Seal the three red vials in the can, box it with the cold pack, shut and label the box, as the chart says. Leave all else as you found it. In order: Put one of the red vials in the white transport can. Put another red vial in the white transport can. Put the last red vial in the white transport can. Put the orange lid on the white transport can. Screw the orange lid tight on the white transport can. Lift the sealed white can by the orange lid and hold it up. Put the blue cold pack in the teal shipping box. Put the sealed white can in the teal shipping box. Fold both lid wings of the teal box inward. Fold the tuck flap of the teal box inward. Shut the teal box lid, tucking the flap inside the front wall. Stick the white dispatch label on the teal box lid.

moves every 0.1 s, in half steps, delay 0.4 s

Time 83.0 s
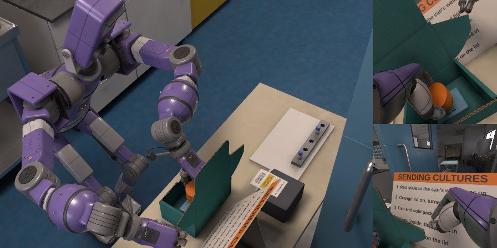C547 R480775410542578546580491441000t515537625i516556626m506543574r490540566e380760441 L487801459500600500419500559037t515489624i516418626m506455563r490457556e482747549

hold
hold
hold
R490500507 L500508500
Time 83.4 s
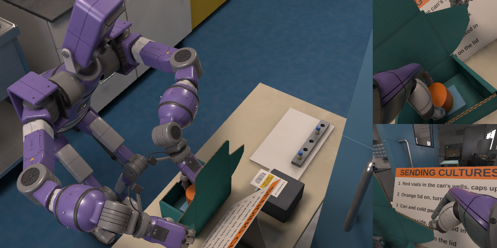C547 R482778413542578545580491441000t515537625i516556626m506543574r490540566e380761441 L487803459500600500419500559037t515489624i516418625m506455563r490457556e482749549

R477500517 L500510500
R467502523
R463504529
R464504540
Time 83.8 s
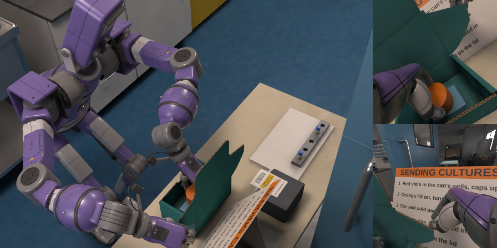C547 R482778413542578545580491441000t515537624i516556626m506543574r490540566e378761441 L487803459500600500419500559037t515489624i516419625m506455563r490457556e482749549

R465502552
R477502562501500502500t500499500 Lt504466492
R490502567504502503500
R507502570506506504500
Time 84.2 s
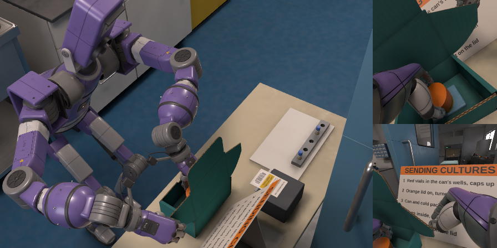C547 R474779420543579545580491440000t515538624i516556626m506543574r490540566e367762440 L487803459500600499419500559037t515489624i516419625m506455563r490457556e482749549

R519500564507510505500t501497501e511484499
R530500554506512508500
R533500542506512508500t501496501 L500510500
R533502531505508506500t501499500
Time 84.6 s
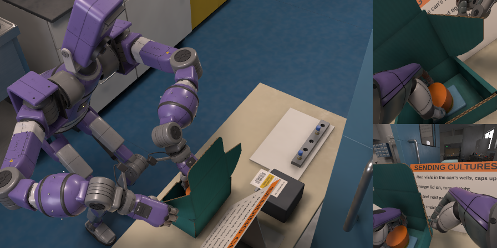C547 R472779436543578545578494437000t514539624i516556626m506543574r490540566e360762440 L487803459500600499419501559037t515489624i516419625m506455563r490457556e482749549

R524502517504504503500
R504502500t500501500
R484500485498496496500
R468500465495490494500
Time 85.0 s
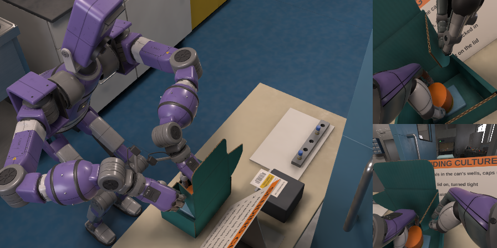C547 R477779443542579545573500432000t515536625i516557626m506543574r490540566e365759440 L487803459500600499419501559037t515489624i516419625m506455563r490457556e482749549

R463500447492486493500 Lt502473496i502525496
R471500430492486493500 L500506500t501491499i501509499
R482500426495488494500 L500504500t500501500i500499500
R493502452498494496500 L500502500t500501500i500499500
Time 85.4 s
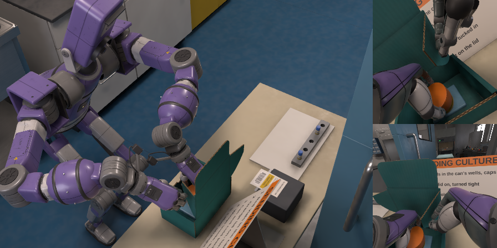C547 R475779441542578545575497434000t515537625i516556625m506543574r490540566e363760440 L487803459500600499419501559037t515489624i516419625m506455563r490457556e482749549

R499500483499498498500 Lt500502500i500498500
Lt500502500i500498500
L500496500t500506500i500495500m500500502r500501502
L500474500t500508500i500491500m500501505r500501505
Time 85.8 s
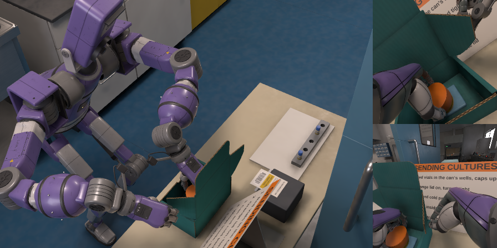C547 R471779427542578546580492441000t515537625i516556625m506543574r490540566e361762440 L487803459500600500419500559041t515492624i516417625m506455563r490457556e482749549

L501448502t500496500i499503500m500501511r500503510
L505430511t500494500i499505500e500462513
L510426522t500494500i500504500e505458524
L521430543t500495500i500504500m500500502e517458545
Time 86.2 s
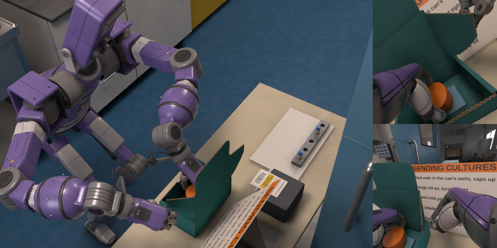C547 R471779427542578546580491441000t515537625i516556625m506543574r490540566e361762440 L487801459500600500419500559048t515496624i516411626m506455565r490458558e482748549

R496502502 L529446561t500495500i500504500
R474500506e468492502 L541450571493500503500
R446500512498500501500 L546454573486502509500t500496500i500505500
R433502532491502500500 L554460572479502512500t500496500i500505500
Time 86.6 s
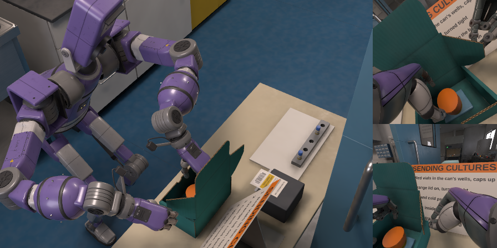C547 R471779427542578546580491441000t515537625i516556625m506543574r490540566e361762440 L489786464500600500419500559040t515491624i515415626m506456574r490460566e483740554

R440506555482502500500 L561464568472502516500i500505500
R473512577472502502500 L564472565467502518500t500496500i500506500e531528616
R510514591466504503500 L570474562463502520500t500496500i500506500
R545518585469504506500 L576478552463502520500t500496500i500506500
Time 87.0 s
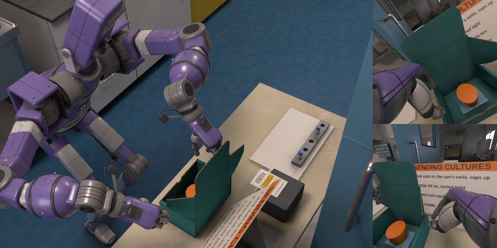C547 R460780432543580541579488440000t515537625i516556625m506543574r490540566e350761441 L500775481494599487420503560030t515485624i515423626m506456574r490460566e492739574

R569524569477504511500 L583482538466502521500t500496500i500506500
R584530551485504516500 L590488512469502519500t500496500i500506500
R589532537492504520500 L589498486476500514500t500496500i500506500
R587534534493502519500e621494507 L576512464483500510500t500496500i500506500e504522458
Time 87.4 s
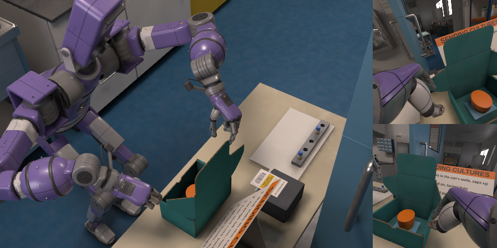C547 R461783447542588523578478442000t515537625i516556625m506543574r490540566e348760441 L513770491482592465420507560023t515481624i515428626m506457574r490460566e498746596

R576536530494502516500e602494513 L553526448486500509500t500496500i500506500e502518444
R546540518e561506511 L519536447t500496500i501506500
R521544508e525516506 L491542449496500502500t500496500i501506500
R503538501500500500500 L479536461t500495500i501505500
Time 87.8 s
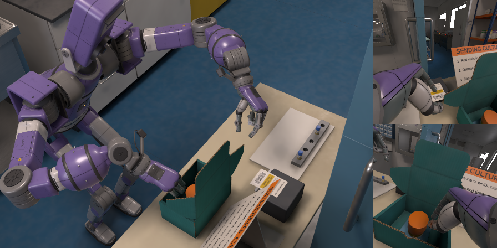C547 R479790457530594515580484442000t515537625i516556625m506543574r490540566e374760440 L531769489471581449420508559016t515477624i515435626m506457574r490460566e499753596

R500524500 L483524473t500495500
R498516501 L492514488t500495500
Lt500495500
Lt500495500
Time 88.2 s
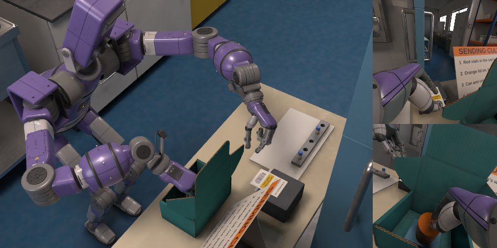C547 R486798459527595513580486441000t515538624i516556625m506543574r490540566e382762442 L531777478469578446420509559006t515471624i516443626m506457574r490460566e498757587

R501514497 Lt500497500
Lt500496499i500505498m500500499
Rt500497501 Lt500498500i499500500m499500500
Rt499496501 L501502497i500499500m500500501
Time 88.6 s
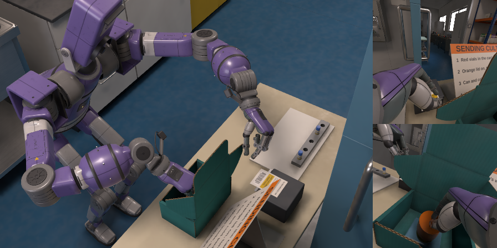C547 R485798459527595513580485441000t515539624i516556625m506543574r490540566e382763442 L530778477469578446420509559001t515466624i516444626m506457574r490460566e498758586

L503502496m500500501
Rt498495501 Li500499500
hold
Rt498494502
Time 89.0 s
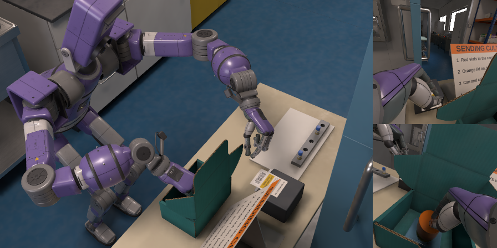C547 R486798459527595513580486441000t516540624i516556625m506543574r490540566e382763442 L530778477469578446420509559000t515463624i516445625m506457574r490460566e498758586

hold
Rt498493502 L495502504
R499516498t497493502 L484502512
Rt497492502 L474502519
L467502524
L457504525
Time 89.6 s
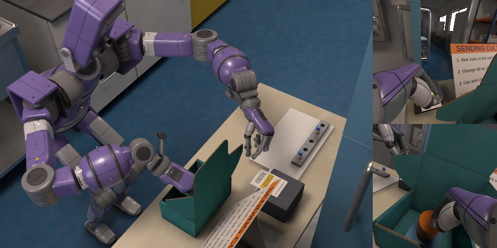C547 R486798459527595513580485441000t516540624i516556625m506543574r490540566e382763442 L530778477469578446420509559000t515463624i516444625m506457575r490460566e498758587

Rt497491502 L446504521
L436502511t500501500e500490527
Rt496491501 L431502495501498502500t500502500
L435502480504496503500
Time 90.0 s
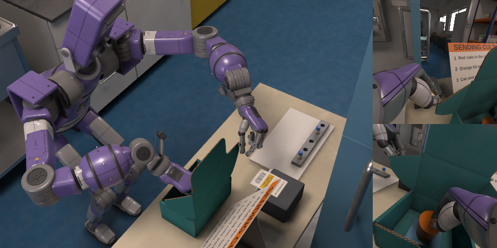C547 R486798459527595513580485441000t516539624i516556625m506543574r490540566e382763442 L524779482469578446420509559000t515462624i516444625m506457575r490460566e499758594

Rt496490502 L442502466505492506500t501503501
L451502457505488511500
Rt496490502 L461502452505488511500t502503501
L475502457503490507500e495488453
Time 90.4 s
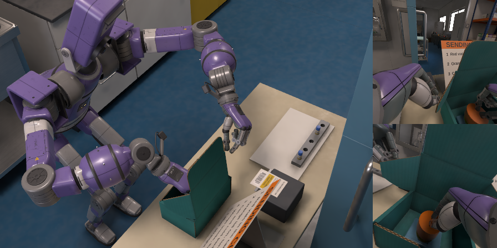C547 R486798459527595513580485441000t515539624i516556625m506543574r490540566e382763442 L509779482470579446419508558000t514461624i516444625m506457575r490460566e499756597

Rt496489502 L485502465504492505500t501500500
L497500484503496501500t500499500
L503500507499502498500
L516500530496508495500
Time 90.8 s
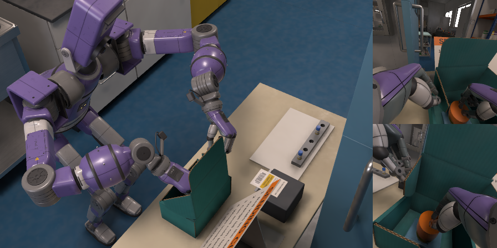C547 R486798459527595513580485441000t515539624i516556625m506543574r490540566e382763442 L501779475469578446414501552000t515464625i516444625m506457575r490460566e498754587

Rt496489503 L531500547494512492500
R497504499 L549502552496514491500
R496478500499500503500t496488503 L565500544496514491500e501508553
R490450503495502503500t496489502 L557494541497510495500t499505500i499494500
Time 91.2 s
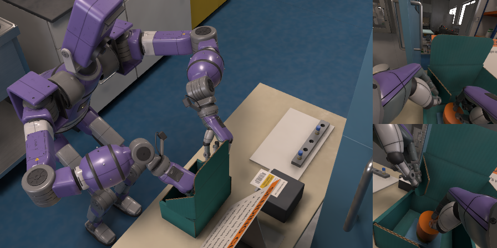C547 R486798459527595513580485441000t515538624i516556625m506543574r490540566e382763442 L500779473469579446414501550000t516463625i516444625m506457575r490460566e498754588

R480424509487502504500t500501499 L525484548t500511500i499488500
R472410511482502504500t503508498e502448504 L503478552499496503500t500516500i499484500
R472408511482502504500t503509498e503440507 L496474548501488511500t500517500i499483500
R477406507483504506500t502506499 L499478531506476522500
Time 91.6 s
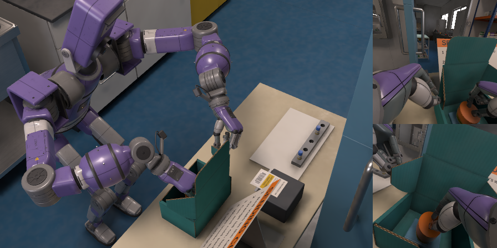C547 R485793459526596511580485441007t512528627i516556625m506543574r490540566e382760442 L512779484469579447419508559000t515464625i516443625m506456575r490460566e499756599

R485406505486502507500 L502482504508464531500
R493408499491502509500 L504490485509456538500i500498500
R502404495493502508500e521442521 L503488479510452540500
R507404492495502507500 L501488479511452541500
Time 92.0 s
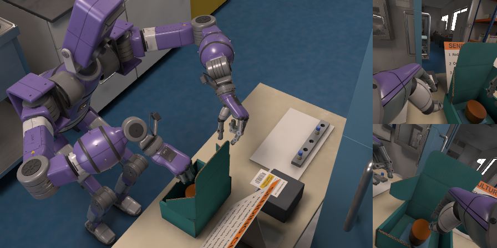C547 R480776461524597500579481442000t514535625i516556625m506543574r490540566e382749443 L513774493468577445416504554024t515480625i515426625m506456575r490460566e498754607

R511406490495502507500e514472515 L501488479511452541500e496470449
R524416480496502506500t500506500i500495500e534456530 L501486479511452541500e493466448
R545440465e541458534 L501488479510454540500
R559462456496500502500i501495500 L502488481510454540500
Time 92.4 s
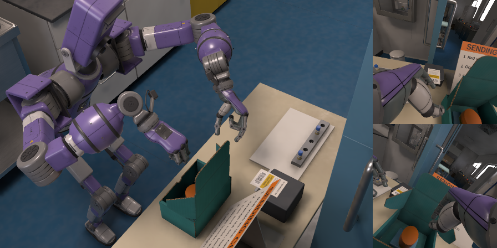C547 R479754460518598492579481442000t515537625i516556625m506543574r490540566e387738447 L513771490466571439406472519030t515484625i515422625m506456575r490460566e498750598

R563486452t501506498i501493498 L501488479510452540500
R555502458t502513495i503486495m500500497r500500497 L501488479510452540500
R541506469t501505498i501495498 L501488479510452540500
R524504482t501503499i500499500m500500497r500500497 L500488482509456538500
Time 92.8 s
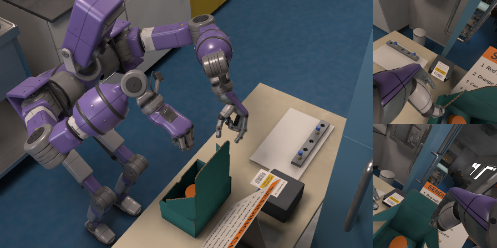C547 R485740454514599491579483441000t515541625i516554626m506543574r490540566e396730454 L513768486467566433416447489030t515484625i515422625m506456575r490460566e496743586

Rt500503499i499502500m500500499r500500499 L499488483507460534500
Rt500503499m500500501r500500501 L499490485507468528500
R500500500500500500500t500506498i500498499 L501494488505476520500
Rt500504499i500499500 L502498495503486510500
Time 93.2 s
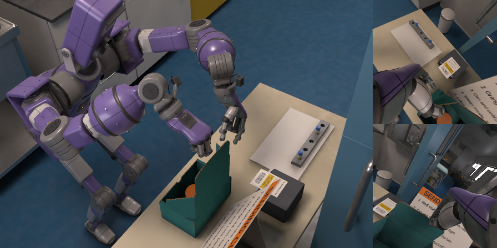C547 R495739447514599490580483442000t515540625i518550625m506543571r490540563e403731457 L514766482473562427445427458030t515484625i515422625m506456575r490460566e493740574

Rt501503499i500501500m500500501r500500501 L501500497500494504500
Rt501503499m500500502r500500501
Rt501506498i501497499m500500501 L500500500
Rt500504499i500501500
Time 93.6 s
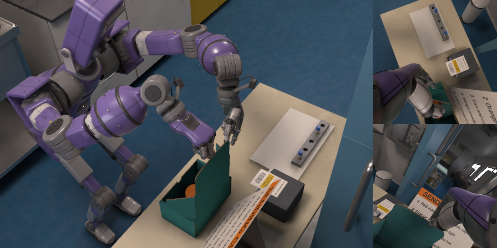C547 R496739446514599490579483442000t514539625i517550625m506543572r490540564e403731458 L514764479478561424470422445030t515484625i515422625m506456575r490460566e490739567

hold
Rt501503499
Rt501503499m500500501r500500501 L498500501
hold
hold
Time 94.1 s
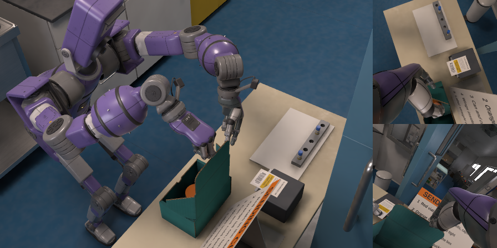C547 R496739446514598490579483442000t514539625i517550625m506543573r490540565e403731458 L514764479478561424471421446030t515484625i515422625m506456575r490460566e490739567

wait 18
Rt500503499
hold
hold
hold
hold
hold
Rm500500499
hold
hold
hold
hold
hold
hold
hold
hold
hold
hold
hold
hold
hold
Ri500502500
hold
hold
hold
hold
hold
hold
R504510498500502500500
R506520495500504500500
R506522495
R500518500499502498500
R486512509495500494500
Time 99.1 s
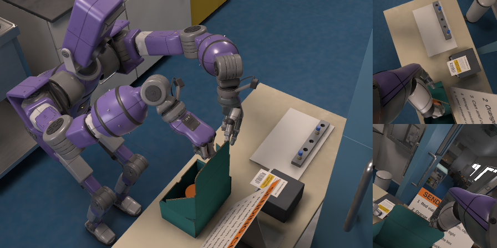C547 R496740446514598490579483441000t514539625i518550625m506543573r490540566e403731457 L514764479478561424471421446030t515484625i515422625m506456575r490460566e490739567

R470510521489500487500t501511497i501494497r500500499e455506471
R449518538487500482500t501511497m500500498r500500498
R431532551483500477500r500500497
R423554557477500471500t502511497i501495498m500500497
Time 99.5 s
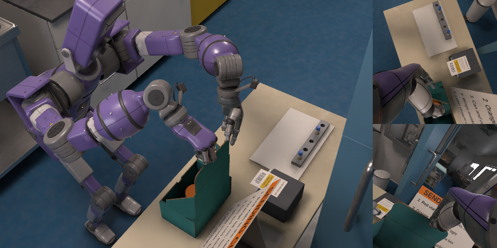C547 R496743446516598488578480441000t514539625i518550625m506543573r490540566e401733455 L514764479478561424471421446030t515484625i515422625m506456575r490460566e490739567

R423576557473500466500t502512497r500501498
R431602551471500463500i500494498e441560469
R450608539470500461500
R470600525471500463500t502513497i500493497
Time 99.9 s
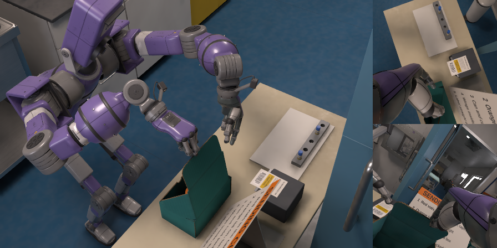C547 R481749457537588471570453446000t513539625i518548625m506543571r490540563e386737447 L514763479478561424471421446030t515484625i515422625m506456575r490460566e490739567

R493584508476500467500t502503499i499500500m500500501r500499501
R512564492481498474500t503508498i501494498m500500502r500499502e505558497
R522550485483498479500t503511497i502490496m500500501r500500501e510544502
R524536484489500487500i502489496m500500499r500500499e509530500
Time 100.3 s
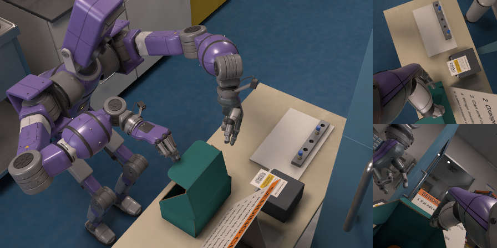C547 R473766464557569456555428458000t513541625i517551625m506543570r490541562e378752441 L514764479478561424471421446030t515484625i515422625m506456575r490460566e490739567

R518524487e507516501
R502500499504500503500t503507497i501492497r500500499e500494500
R485480510509502509500t503504498i501495498
R476462509520508510500t502496499i500502500m500500501r500500501
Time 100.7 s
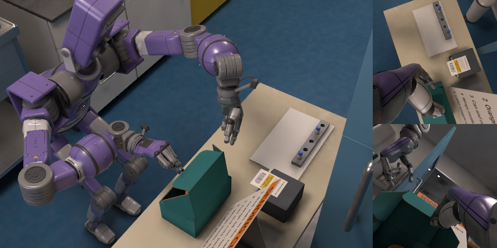C547 R477776461567554449543416467000t513543625i517552626m506543571r490541563e379762441 L514764479478561424471421445030t515484625i515422625m506456575r490460566e490739567

R473454500535514508500t502483500i499516501m500500503r500500503
R472446487551526500500t502476500i499524500m500500504r500500504e504462505
R469438473566540495500t501477500i499523500
R470434465574546493500i499514499
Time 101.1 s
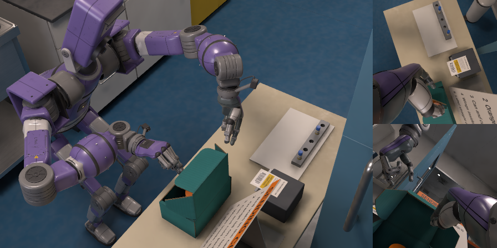C547 R474772462562562453545422457000t514541624i517553626m506543570r490541563e379759441 L514764479478561424471421446030t515484625i515422625m506456575r490460566e490739567

R469436464575546495500e510462506 Le500500500
R471440463575546495500e496440511 L500500500
R477448460575546495500i500499500e484430512 Le499492503
R495470447578546496500i500499500e489452510
